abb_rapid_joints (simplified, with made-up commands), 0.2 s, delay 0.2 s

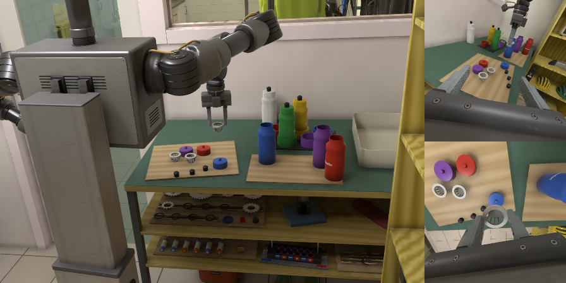R joints 101 32 -116 108 -68 3 -31, 496 -237 192, 0 1 -100, 27 -96 -1, 47. L joints 51 57 -117 132 34 -8 -143, 379 113 201, 50 -85 -18, -86 -51 -1, 95. Torso joints 926. Base. Camera -1026 -658 830, 87 26 -41, 25 -97 -7
T_ROB_R: MoveAbsJ [100.9,32.0,-115.7,108.3,-68.0,2.9,-30.8], v10, fine, tool0;
T_ROB_R: g_MoveTo 46.8;
T_ROB_L: MoveAbsJ [51.0,57.2,-116.8,131.8,34.2,-8.0,-143.3], v10, fine, tool0;
T_ROB_L: g_MoveTo 95.4;
Set_torso [926.3];
Set_base [0.0,0.0,0.0];

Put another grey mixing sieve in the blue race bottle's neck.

T_ROB_R: MoveAbsJ [106.1,42.5,-121.0,98.6,-68.7,8.9,-54.9], v400, fine, tool0;
T_ROB_R: g_MoveTo 44.3;
T_ROB_L: MoveAbsJ [51.0,57.2,-116.8,131.8,34.2,-8.0,-143.2], v10, fine, tool0;
Set_base [0.2,0.0,0.0];
